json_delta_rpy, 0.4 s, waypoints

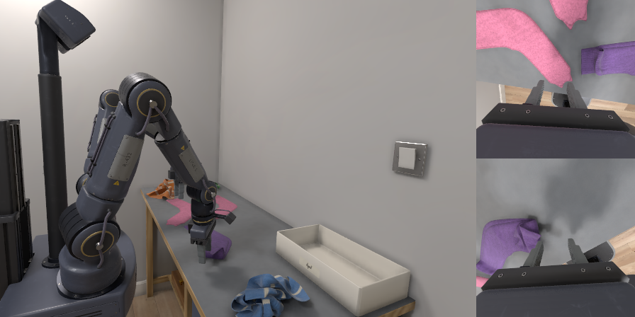R 374 -138 807, 13 17 -98, -59 -78 -21, 49. L 394 279 882, 0 0 -100, 9 -100 0, 46. Base. Camera 94 -906 1231, 44 89 -14, 90 -44 4

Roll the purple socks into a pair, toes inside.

{"right": {"position": {"x": -4.9, "y": -6.3, "z": -22.1}, "rotation": {"roll": 0.2, "pitch": -0.1, "yaw": 0.0}}, "left": {"position": {"x": 0.2, "y": 0.2, "z": -0.1}, "rotation": {"roll": 0.3, "pitch": 0.0, "yaw": 0.3}}, "base": {"forward": -0.1, "left": 0.3, "turn_left": 0.0}}
